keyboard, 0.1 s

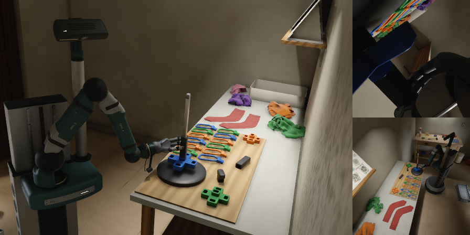R 81 717 1374, 94 -24 -26, 27 -2 96, 35, tips 14 20 125, 21 70 126, 4 71 125. Base. Camera 1727, 3 39 92, 100 -7 0

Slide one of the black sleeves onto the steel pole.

> z17
